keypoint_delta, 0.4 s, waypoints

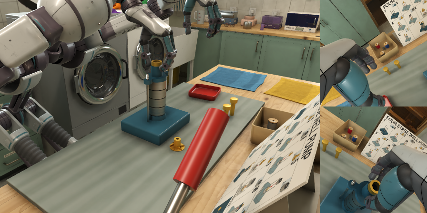R -9 231 788, 1 100 0, 82 0 -57, 40, tips 21 28 153, 34 88 155, 9 89 154. L 144 164 974, 0 100 0, -82 0 58, 69, tips 21 -14 153, 33 -103 155, 9 -103 154. Camera 1374, 1 44 90, 100 -1 0

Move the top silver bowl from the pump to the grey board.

R500507500503499498496499503t500500500i499500500m500499500 L500500500496500503503500498t500500500i500500500m500500500
